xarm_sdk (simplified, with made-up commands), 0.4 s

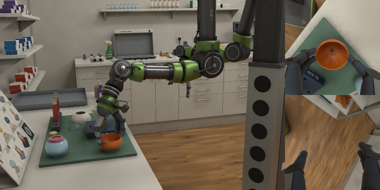R 538 -221 59, 42 0 -91, 91 0 42, 126, tips 0 -75 146, 12 74 147, -12 74 147. L 228 575 63, 0 1 -100, -14 99 0, 79, tips 0 48 145, 12 -48 146, -12 -48 146. Base. Camera -560 1181 448, 69 -68 -23, -71 -71 -2
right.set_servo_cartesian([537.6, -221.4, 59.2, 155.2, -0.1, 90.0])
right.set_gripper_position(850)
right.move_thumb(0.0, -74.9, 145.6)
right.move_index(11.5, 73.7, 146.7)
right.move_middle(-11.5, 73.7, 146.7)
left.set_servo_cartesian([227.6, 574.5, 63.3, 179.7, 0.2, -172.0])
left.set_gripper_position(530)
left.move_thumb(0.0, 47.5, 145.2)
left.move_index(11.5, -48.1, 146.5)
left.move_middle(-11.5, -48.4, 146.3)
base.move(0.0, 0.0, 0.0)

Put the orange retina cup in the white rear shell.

right.set_servo_cartesian([537.5, -221.6, 59.2, 155.2, -0.1, 90.0])
right.move_index(11.5, 73.6, 146.8)
right.move_middle(-11.5, 73.6, 146.8)
left.set_servo_cartesian([232.8, 570.6, 103.2, 179.8, 0.1, -173.0])
left.set_gripper_position(429)
left.move_thumb(0.0, 37.9, 145.2)
left.move_index(11.5, -40.1, 146.5)
left.move_middle(-11.5, -39.4, 146.3)
base.move(0.1, 0.0, 0.0)
